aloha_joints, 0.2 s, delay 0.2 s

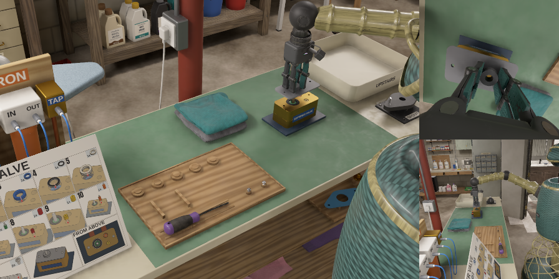R joints 113 60 73 103 102 90 -136, 727 -360 153, 0 0 -100, 3 100 0, 33. Torso joints 521. Base. Camera -243 816 1043, 61 -52 -60, -63 -77 3
[1.970, 1.039, 1.276, 1.798, 1.775, 1.578, -2.378, 0.29, 0.521, 0.000, 0.000, 0.000]

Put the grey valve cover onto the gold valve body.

[1.964, 1.045, 1.268, 1.798, 1.763, 1.569, -2.384, 0.25, 0.521, 0.000, 0.000, 0.000]
